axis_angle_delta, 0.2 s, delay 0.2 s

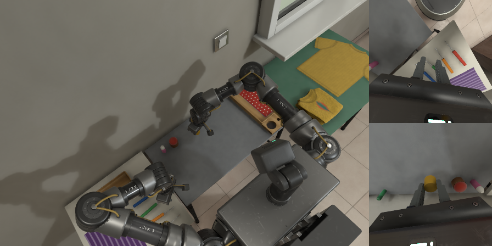R 561 -53 884, 19 4 -98, -24 97 0, 30. L 358 255 933, 0 0 -100, -59 81 0, 26. Base. Camera -7 277 2083, 46 -22 -86, -60 -79 -12

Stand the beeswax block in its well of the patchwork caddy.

right position: -4.0 -9.9 0.0; rotation: -0.29 0.95 -0.10 0.3; gripper: 0.0
left position: 0.0 -0.1 0.0; rotation: 0.98 -0.19 -0.07 0.1
base: 0.0 0.0 0.0
